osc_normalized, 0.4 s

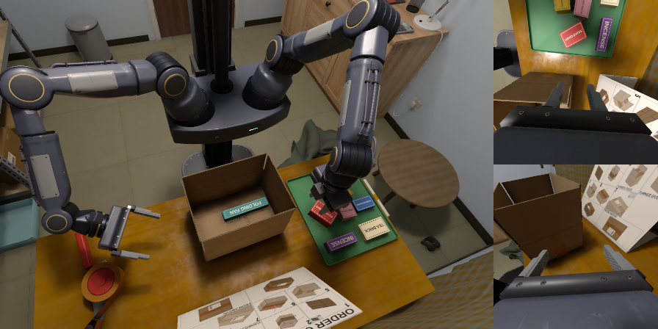R 457 -360 155, 37 83 -42, 92 -40 0, 108. L 545 110 248, 0 0 -100, 100 2 0, 45. Base. Camera 741 -224 918, -47 23 -85, 34 94 7

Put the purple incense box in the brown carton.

[0.000, 0.000, 0.000, 0.000, 0.000, 0.000, -0.96, 0.297, 0.364, -0.353, -0.001, 0.008, -0.013, 0.18, 0.000, 0.000, 0.000]
